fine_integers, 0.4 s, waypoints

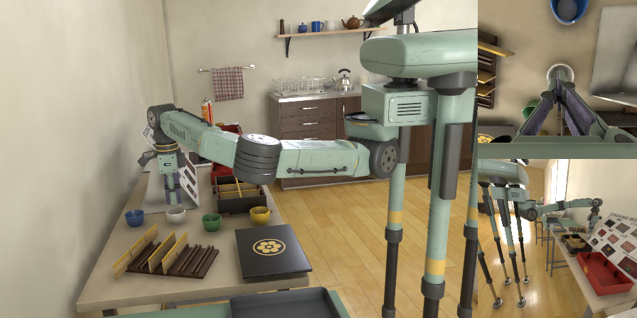R 774 -48 875, 0 0 -100, 13 -99 0, 0. Base. Camera 506 981 1290, 6 -96 -28, -100 -5 -7
77446,-4832,87550,-31336,-2065,35,0,0,0,0

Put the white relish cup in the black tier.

77360,-4794,85182,-31334,-2074,14,0,-5,-5,0
